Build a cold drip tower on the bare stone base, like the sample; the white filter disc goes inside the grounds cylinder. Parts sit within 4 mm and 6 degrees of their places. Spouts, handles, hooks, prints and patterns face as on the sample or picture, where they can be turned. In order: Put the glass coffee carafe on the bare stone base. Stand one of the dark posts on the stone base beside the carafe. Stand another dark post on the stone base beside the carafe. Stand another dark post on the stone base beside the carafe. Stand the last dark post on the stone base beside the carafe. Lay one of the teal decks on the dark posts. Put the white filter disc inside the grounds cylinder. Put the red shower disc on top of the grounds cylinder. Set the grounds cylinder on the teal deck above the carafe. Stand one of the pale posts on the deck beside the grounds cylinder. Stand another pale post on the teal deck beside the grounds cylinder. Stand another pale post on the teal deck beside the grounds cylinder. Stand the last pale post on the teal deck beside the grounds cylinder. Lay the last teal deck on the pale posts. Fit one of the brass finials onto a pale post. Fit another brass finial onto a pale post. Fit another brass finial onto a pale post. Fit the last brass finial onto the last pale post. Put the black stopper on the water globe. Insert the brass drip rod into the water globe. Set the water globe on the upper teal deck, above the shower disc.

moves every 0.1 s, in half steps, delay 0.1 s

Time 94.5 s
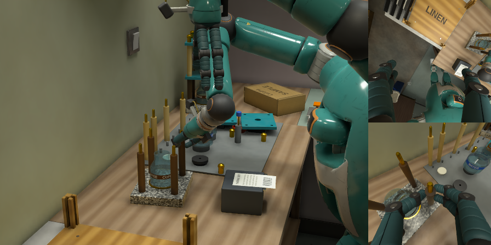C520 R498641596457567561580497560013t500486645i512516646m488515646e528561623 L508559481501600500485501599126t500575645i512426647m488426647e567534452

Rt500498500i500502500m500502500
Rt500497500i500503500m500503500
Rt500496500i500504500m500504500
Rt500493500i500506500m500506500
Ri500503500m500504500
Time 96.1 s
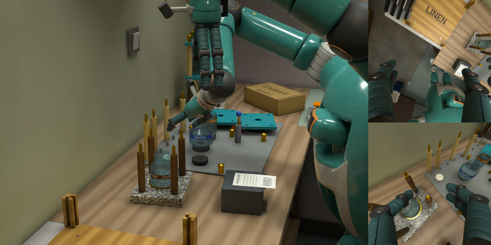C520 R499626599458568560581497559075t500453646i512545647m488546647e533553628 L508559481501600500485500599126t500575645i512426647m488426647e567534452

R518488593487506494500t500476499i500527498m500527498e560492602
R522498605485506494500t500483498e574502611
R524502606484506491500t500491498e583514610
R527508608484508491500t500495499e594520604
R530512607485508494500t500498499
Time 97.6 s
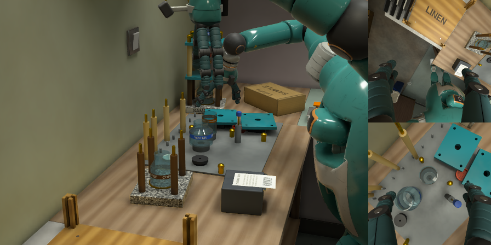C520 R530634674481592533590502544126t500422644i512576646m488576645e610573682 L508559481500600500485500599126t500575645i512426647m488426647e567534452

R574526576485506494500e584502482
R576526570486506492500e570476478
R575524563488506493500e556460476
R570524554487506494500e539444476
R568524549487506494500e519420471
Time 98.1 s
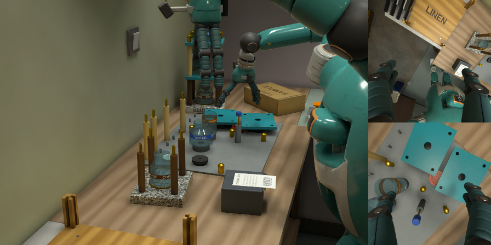C520 R552641695489597520592502538126t500422644i512576646m488576645e631572677 L508559481501600500485500599126t500575645i512426647m488426647e567534452

R567522547490506493500e498410469
R570524546490506493500e488422473
R578526547487506494500e487442479
R587530551487506494500e492466488
R588536549486506492500e488484497
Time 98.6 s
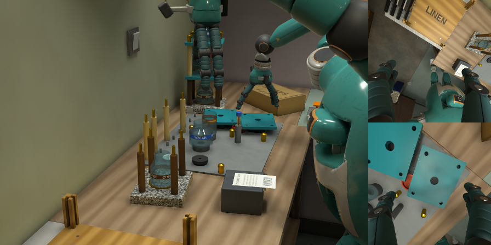C520 R572648707495599509594502533126t500422644i512576646m488577645e631552670 L508559481500600500485500599126t500575645i512426647m488426647e567534452

R584538543486506492500e481492503
R564534532489504495500e478496506
R541528520494502498500e477498508
R519516511e485500504
R507506503
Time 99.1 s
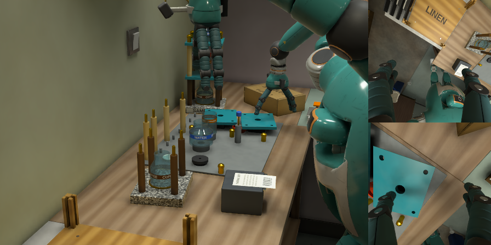C520 R589656715499600500596501529126t500422644i512576646m488577645e627550671 L508559481501600500485501599126t500575645i512426647m488426647e567534452

hold
hold
R500514500e484500506
R500528500e469500511
R500532500e467502512
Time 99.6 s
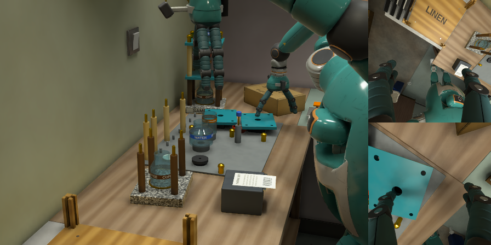C520 R590659716500600500596500529126t500422644i512576646m488577645e625550671 L508559481500600500485500599126t500575645i512426647m488426647e567534452

R500528500e470502509
R507520499e481500505
R513510495e491496500
R516504494e497494497
R518502495e500494496
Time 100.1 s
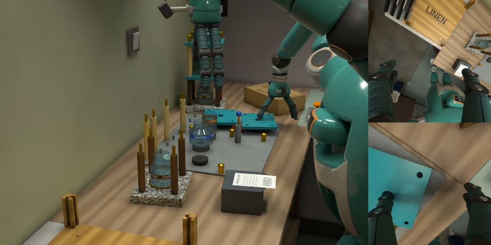C520 R592664715500600500596500529126t500422644i512576646m488577645e619550673 L508559481501600500485501599126t500575645i512426647m488426647e567534452

R512500497
Rt500501501
hold
hold
R498484499
R497470501
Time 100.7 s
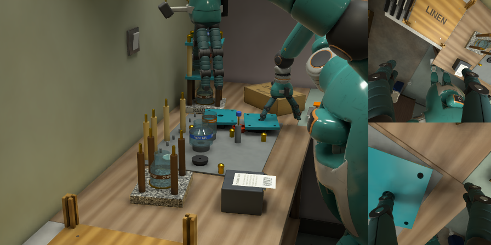C520 R594664715500600500596500529126t500422644i512576646m488577645e619549673 L508559481501600500485501599126t500575645i512426647m488426647e567534452

R494470499500508500500
R490480498498516499500
R473486493498524499500
R455488489500530500500
R436494481500532500500
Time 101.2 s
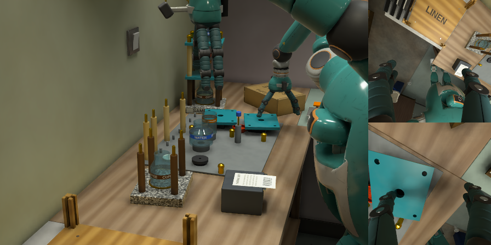C520 R591658714500600500598500519126t500423645i512576646m488577645e619546670 L508559481501600500485501599126t500575645i512426647m488426647e567534452

R429498478500532500500
R439502480500524500500
R458500486500516500500
R477500492500508500500
hold
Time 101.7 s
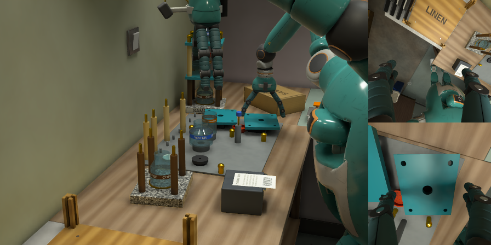C520 R575657709500600500600500494126t500423645i512576646m488577645e609544671 L508559481501600499485501599126t500575645i512426647m488426647e567534452

hold
hold
R502514501500502500500
R502526501500504500500
R502530501500504500500
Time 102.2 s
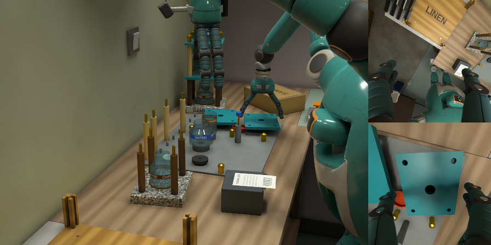C520 R574658709500600500600500493126t500423645i512576646m488577645e608545671 L508559481501600500485501599126t500575645i512426647m488426647e567534452

R502526501
R500516500
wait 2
Rt500506501i500495501m500496502
Ri500494501m500495501
hold
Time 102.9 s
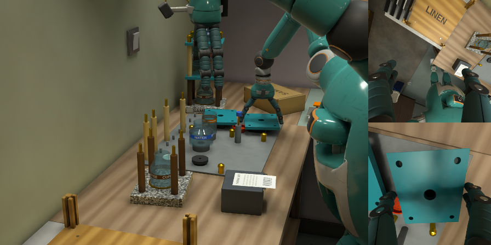C520 R575664709500600500600500491126t500424645i512575646m488576645e606547673 L508559481501600500485501599126t500575645i512426647m488426647e567534452

Rt500503500i500499500m500494500
Rt500499500m500494500
Rt500506502i500494502m500495502
Rt500522505i500483504m500485504
Rt500537506i500473505m500475506
Rt500540504i500470504m500470505
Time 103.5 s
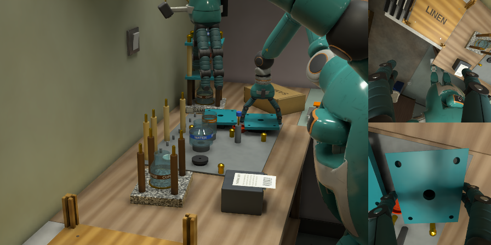C520 R575664709500600500600500491124t500428646i512570647m488570647e606547673 L508559481501600500485501599126t500575645i512426647m488426647e567534452

Rt500540503i500469504m500469504
R500496500
R500476500
R498452499500496500500
R491424492500488500500e536468477
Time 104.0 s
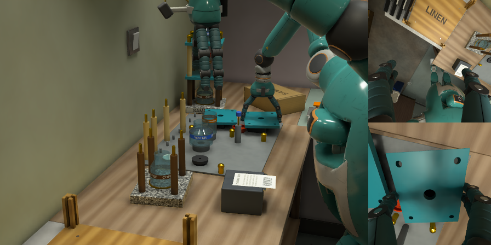C520 R575660709500600500600500491122t500430646i512569647m488569647e607546673 L508559481501600499485501599126t500575645i512426647m488426647e567534452

R482406481500480500500
R471406472500470500500
R459418463498464499500
R454434456498462499500
R453446453500462500500
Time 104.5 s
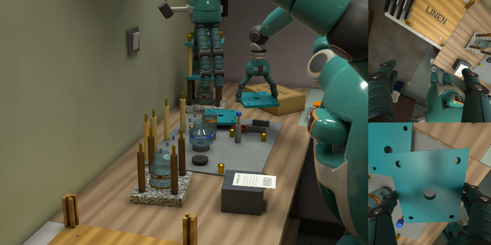C520 R568640703500600500599500513122t500430646i512569647m488569647e615537665 L508559481501600500485501599126t500575645i512426647m488426647e567534452

R453458451499462502500
R452464451499462502500
R452470449500462500500
R452474449500462500500
R453478447500462500500
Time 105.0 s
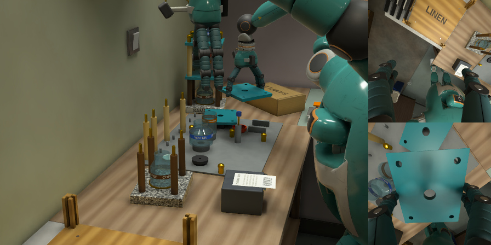C520 R554628689500600500587500550122t500430646i512569647m488569647e616535663 L508559481501600499485501599126t500575645i512426647m488426647e567534452

R456480446500462500500
R459484445497462501500
R459486445499460502500
R459488443500462500500
R460490441500462500500
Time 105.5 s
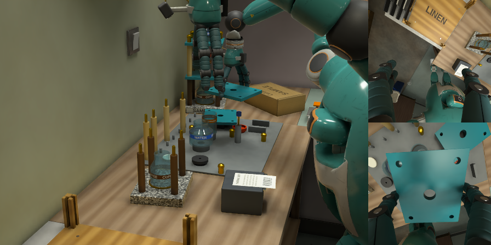C520 R542623674500600500563500578122t500430646i512569647m488569647e612537665 L508559481501600499485501599126t500575645i512426647m488426647e567534452

R460492441500462500500
R460492441500462500500
R463494440500462500500e465532524
R465494439499462502500
R465496439499462502500
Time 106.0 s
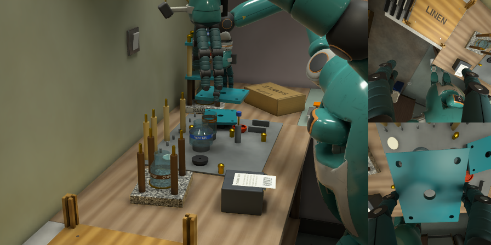C520 R531622658500600500532500595122t500430646i512569647m488569647e604543670 L508559481501600499485501599126t500575645i512426647m488426647e567534452

R466496437500462500500
R468498438500462500500
R468498438500462500500
R469498436500462500500
R470500434500462500500
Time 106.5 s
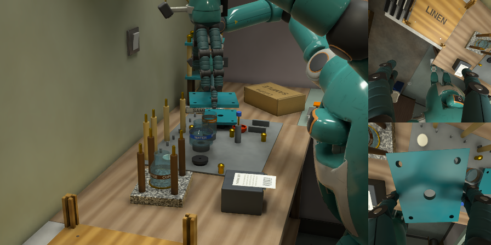C520 R522621642500600500497500600122t500430646i512569647m488569647e590555676 L508559481501600499485501599126t500575645i512426647m488426647e567534452

R471500435500462500500
R471500435500462500500
R471500435500462500500
R474502434500460500500
R474502434500462500500
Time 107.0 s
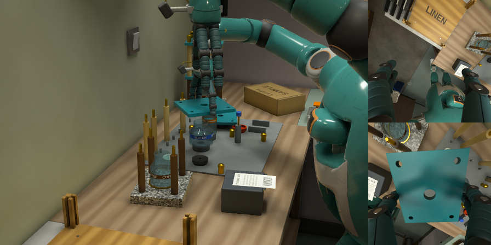C520 R514621624500600500462500592122t500430646i512569647m488569647e569575676 L508559481501600499485501599126t500575645i512426647m488426647e567534452

R474504434500462500500e435532463
R474504434499462502500e444512463
R474502434499462502500e448498460
R476504435500462500500e449496456
R474500434500462500500e449500452
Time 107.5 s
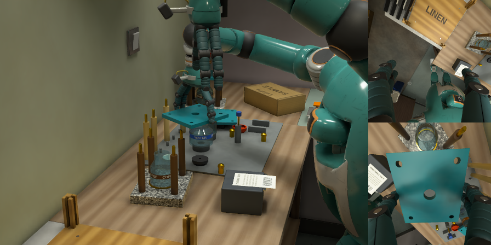C520 R507623606500600500431500573122t500430646i512569647m488569647e551582666 L508559481501600499485501599126t500575645i512426647m488426647e567534452

R474502434500462500500e452498451
R474506434500462500500e454498450
R474502434499462502500e459496449
R473502436500462500500e461490448
R472502438500462500500e464492447
